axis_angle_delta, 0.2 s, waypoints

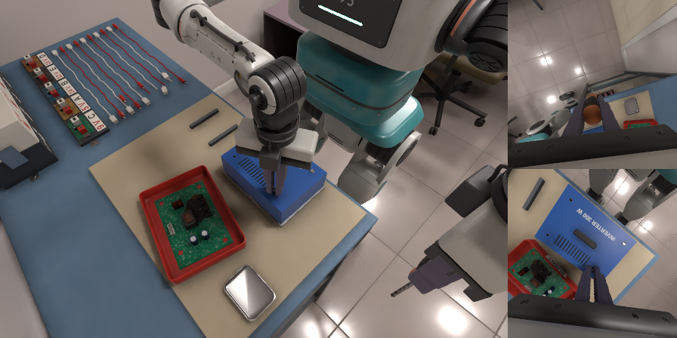R 394 84 102, 0 0 -100, -49 87 0, 8. L 406 362 253, 0 0 -100, 98 -18 0, 29. Base. Camera 615 302 614, -35 -45 -82, -74 67 -5

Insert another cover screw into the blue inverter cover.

right position: 0.0 0.0 -0.4; rotation: 0.02 -0.03 1.00 0.5; gripper: 0.0
left position: 0.0 0.0 0.0; gripper: 0.0
base: 0.0 0.0 0.0
